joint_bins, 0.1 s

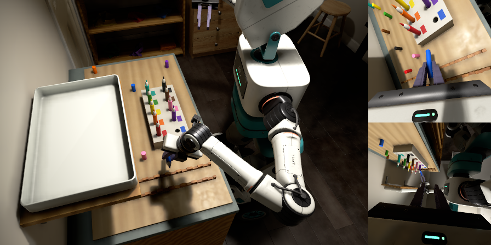R joints 118 110 -88 108 -22 97 119, 260 -335 270, 12 92 -37, -99 13 0, 31. L joints 117 80 -104 125 -82 69 -53, 436 271 102, 36 -31 -88, -91 7 -40, 17. Torso joints 234. Base. Camera 403 792 929, -3 -64 -77, -100 4 0

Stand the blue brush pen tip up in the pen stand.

128 128 128 128 128 128 128 61 132 119 127 135 118 132 137 0 129 128 128 128
